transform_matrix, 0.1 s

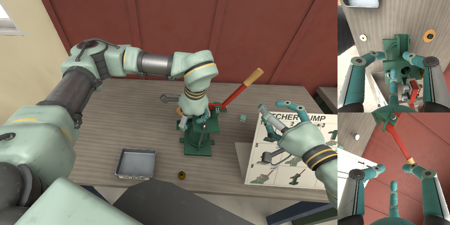R 521 -88 315, 77 62 -12, 10 8 99, 46, tips 0 -31 147, 27 15 147, -27 15 147. L 470 133 211, 13 5 -99, 61 79 12, 48, tips 0 32 147, 27 -16 146, -28 -16 147. Base. Head 26 48. Camera 98 34 674, 60 29 -75, 44 -90 0
right matrix: -0.626 0.096 0.774 0.521 0.779 0.076 0.622 -0.088 0.001 0.992 -0.122 0.315; gripper: 0.046; thumb: 0.000 -0.031 0.147; index: 0.027 0.015 0.147; middle: -0.027 0.015 0.147
left matrix: -0.786 0.605 0.126 0.470 0.614 0.787 0.050 0.133 -0.069 0.117 -0.991 0.211; gripper: 0.048; thumb: 0.000 0.032 0.147; index: 0.027 -0.016 0.146; middle: -0.028 -0.016 0.147
base: 0.000 0.000 0.000
head: 0.454 0.837

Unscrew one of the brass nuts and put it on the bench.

right matrix: -0.626 0.096 0.774 0.521 0.780 0.076 0.621 -0.088 0.001 0.992 -0.123 0.315; index: 0.027 0.016 0.147; middle: -0.026 0.016 0.147
left matrix: -0.786 0.606 0.125 0.443 0.615 0.787 0.051 0.123 -0.068 0.117 -0.991 0.211; thumb: 0.000 0.031 0.147; index: 0.027 -0.015 0.146; middle: -0.028 -0.015 0.147
